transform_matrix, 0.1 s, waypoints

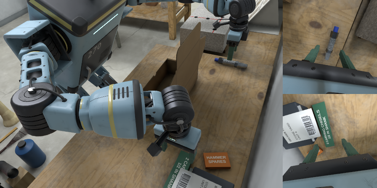R 601 -321 95, 0 2 -100, -100 4 0, 75. L 634 251 72, -1 -1 -100, 3 100 -1, 66. Base. Camera 726 -613 658, -42 58 -70, 87 47 -14
right matrix: -0.040 -0.999 -0.001 0.601 -0.999 0.040 0.016 -0.321 -0.016 0.001 -1.000 0.095; gripper: 0.075
left matrix: -0.999 0.030 -0.012 0.634 0.030 1.000 -0.009 0.251 0.012 -0.009 -1.000 0.072; gripper: 0.066
base: 0.000 0.000 0.000

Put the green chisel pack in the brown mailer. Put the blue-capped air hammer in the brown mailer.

right matrix: -0.015 -1.000 0.007 0.606 -1.000 0.015 0.013 -0.321 -0.013 -0.007 -1.000 0.093
left matrix: -1.000 0.030 -0.007 0.632 0.030 1.000 -0.007 0.250 0.007 -0.008 -1.000 0.071
base: 0.000 0.001 -0.001
